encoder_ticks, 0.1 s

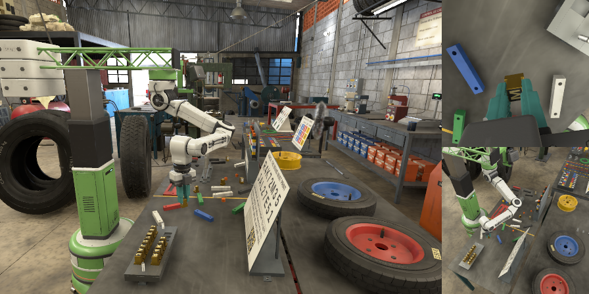R joints 14 67 90 98 -67 -93 -62, 505 -414 116, 0 1 -100, -76 -64 -1, 17. Torso joints 502. Base. Camera 703 -1382 588, -5 97 -25, 100 5 1
2209,2812,3076,3160,1283,989,1347,17,502,0,0,2048

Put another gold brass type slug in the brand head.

2328,2838,3049,3020,1260,1022,1538,0,503,0,0,2048
